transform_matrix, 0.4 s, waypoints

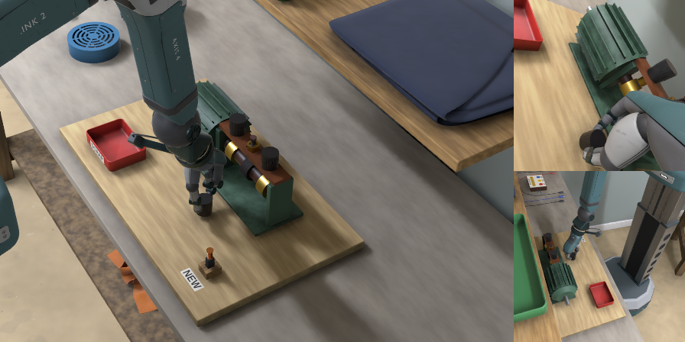R 557 30 911, -18 -11 -98, 96 18 -20, 13, tips 14 27 124, 17 66 126, 6 46 63. Camera -200 -739 1979, 56 48 -68, 67 -74 3
matrix: -0.197 0.963 -0.182 0.557 0.978 0.179 -0.112 0.030 -0.075 -0.200 -0.977 0.911; gripper: 0.013; thumb: 0.014 0.027 0.124; index: 0.017 0.066 0.126; middle: 0.006 0.046 0.063

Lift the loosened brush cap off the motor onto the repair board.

matrix: -0.193 0.965 -0.178 0.557 0.978 0.175 -0.109 0.030 -0.074 -0.195 -0.978 0.903; gripper: 0.000; thumb: 0.016 0.037 0.122; index: 0.017 0.055 0.122; middle: 0.006 0.046 0.062
